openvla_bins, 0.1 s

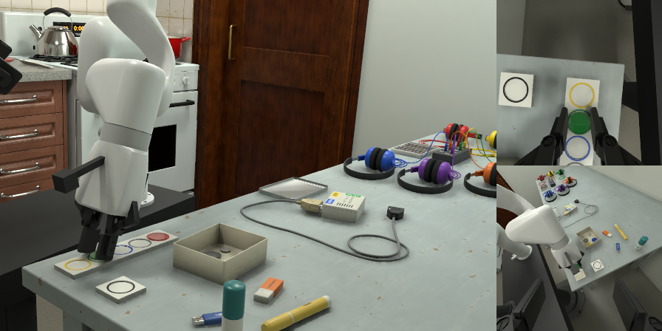R -294 -119 670, 59 51 63, 44 45 -77, 89. L -230 115 868, -25 97 -3, -83 -19 53, 31. Camera 1187, 6 -96 -26

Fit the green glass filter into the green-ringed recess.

128 128 128 128 128 128 255 129 128 128 128 127 128 118
